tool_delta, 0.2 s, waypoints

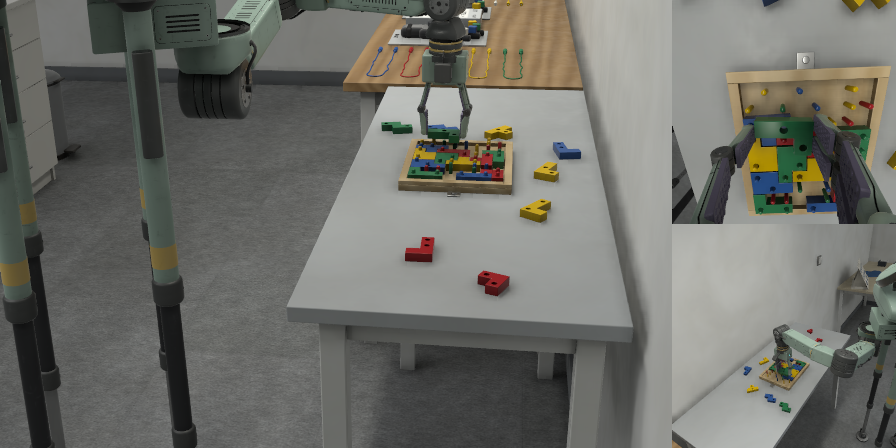R 199 593 1888, 0 100 0, 98 0 -21, 64. Base. Camera 662, -1 39 92, 100 2 0

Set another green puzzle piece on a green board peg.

R514499503500500495494 B500500500
